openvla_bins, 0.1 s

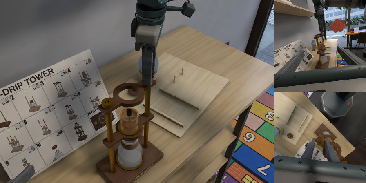R 31 -44 757, -1 75 66, -21 65 -73, 38. L -159 187 539, 46 -51 73, 89 31 -34, 128. Camera 1611, 1 -75 -67

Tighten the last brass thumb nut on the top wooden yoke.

128 128 128 128 127 127 76 128 128 128 128 128 128 255
